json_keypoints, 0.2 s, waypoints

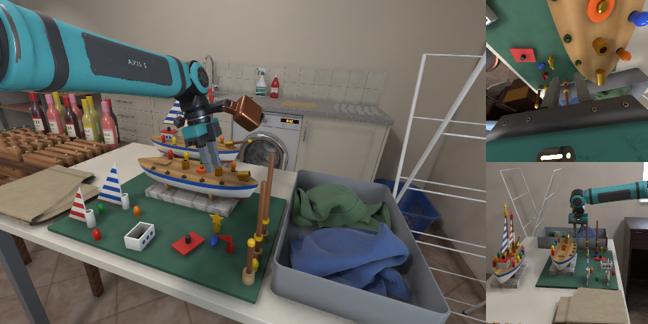R 781 -56 179, 0 -31 -95, 100 0 0, 28. Base. Camera 276 -338 443, 86 33 -40, 38 -92 5
{"arm": {"points": [780.8, -18.3, 293.3, 757.2, -55.4, 179.1, 805.2, -55.6, 179.3]}, "base": [0.0, 0.0, 0.000]}

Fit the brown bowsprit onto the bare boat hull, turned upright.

{"arm": {"points": [694.8, -67.4, 268.8, 670.8, -134.4, 169.2, 718.8, -134.4, 169.2]}}
